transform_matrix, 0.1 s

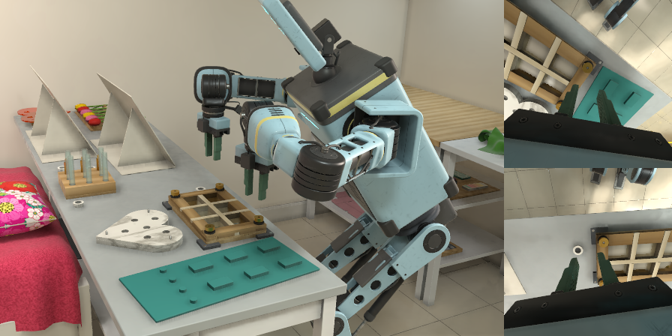R 441 -118 133, 0 1 -100, -41 91 0, 35. L 376 191 129, 0 0 -100, -59 81 0, 35. Base. Camera 708 1622 727, -21 -92 -34, -98 21 3
right matrix: -0.912 -0.409 0.005 0.441 -0.409 0.912 0.007 -0.118 -0.007 0.004 -1.000 0.133; gripper: 0.035
left matrix: -0.805 -0.593 0.004 0.376 -0.593 0.805 -0.003 0.191 -0.001 -0.005 -1.000 0.129; gripper: 0.035
base: 0.000 0.000 0.000

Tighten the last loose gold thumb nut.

right matrix: -0.802 -0.597 -0.007 0.445 -0.597 0.802 0.001 -0.129 0.005 0.005 -1.000 0.149
left matrix: -0.645 -0.765 0.004 0.385 -0.765 0.645 -0.002 0.201 -0.001 -0.005 -1.000 0.150
